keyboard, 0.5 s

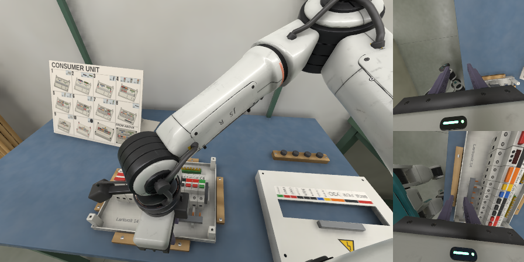R -58 417 122, 0 100 1, 10 -1 100, 31. L -424 310 86, 0 100 0, 9 0 100, 55. Base. Camera 473, 0 66 75, 100 0 0

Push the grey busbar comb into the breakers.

R> f9 s2
